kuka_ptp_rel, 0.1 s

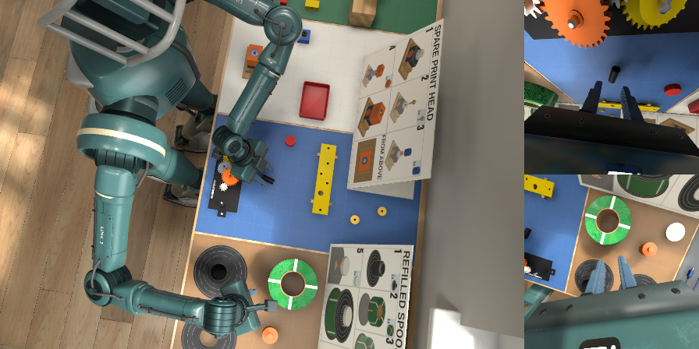R joints -9 61 32 106 75 -99 153, 378 -488 172, 29 17 -94, 50 -87 0, 24. L joints 85 -15 -117 97 -131 73 -71, 353 -155 48, 50 -16 -85, 30 95 0, 34. Torso joints 373. Base. Camera 382 -445 1368, -3 22 -98, 99 16 1

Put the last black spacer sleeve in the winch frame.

L: PTP_REL {A1 -0.70, A2 -0.17, A3 -0.73, A4 -0.63, A5 -0.64, A6 -0.48, A7 0.23}
